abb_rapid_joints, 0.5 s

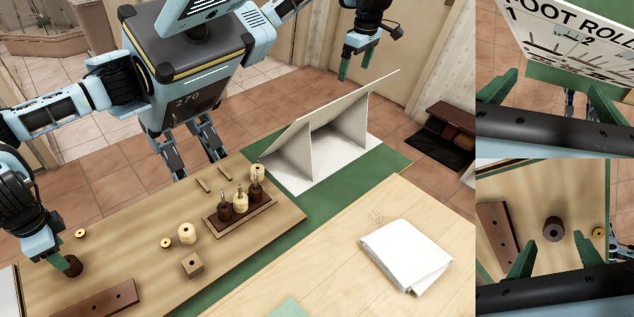R joints 142 92 -99 99 -89 100 -78, 398 -576 105, 0 1 -100, -100 8 0, 58. L joints 4 131 41 99 125 -89 33, 483 343 252, 0 0 -100, 0 -100 0, 110. Torso joints 323. Base. Camera 900 -457 702, -56 44 -71, 64 77 -2
T_ROB_R: MoveAbsJ [141.9,92.2,-98.8,99.3,-88.7,100.4,-78.2], vmax, fine, tool0;
T_ROB_R: g_MoveTo 58.3;
T_ROB_L: MoveAbsJ [3.5,131.1,41.2,98.8,125.4,-88.7,32.9], vmax, fine, tool0;
T_ROB_L: g_MoveTo 110.0;
Set_torso [323.3];
Set_base [0.0,0.0,0.0];

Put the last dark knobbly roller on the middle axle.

T_ROB_R: MoveAbsJ [139.6,92.6,-100.0,99.6,-89.4,97.1,-78.4], vmax, fine, tool0;
T_ROB_L: MoveAbsJ [3.5,131.2,41.2,98.8,125.4,-88.7,32.9], vmax, fine, tool0;
Set_base [-0.1,-0.2,0.0];
